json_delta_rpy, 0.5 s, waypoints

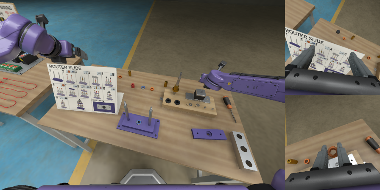R 626 -393 181, 69 -34 -64, -44 -90 1, 27. L 573 310 371, 71 5 -71, 7 -100 0, 94. Base. Head 0 50. Camera 127 0 636, 64 0 -77, 0 -100 0

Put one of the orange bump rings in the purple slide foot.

{"right": {"position": {"x": -76.6, "y": 198.7, "z": 56.2}, "rotation": {"roll": 0.2, "pitch": 0.1, "yaw": 16.5}, "grip": 0.23}, "left": {"position": {"x": -0.1, "y": 0.0, "z": 0.1}}}
